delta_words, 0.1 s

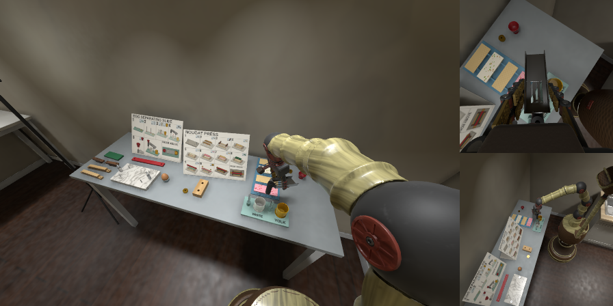R 247 606 460, 30 95 11, 35 0 -94, 51. Camera 808, 0 67 74, 100 0 0

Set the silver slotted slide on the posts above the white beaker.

R left 31 up 2 near 1 cw 13 close 9
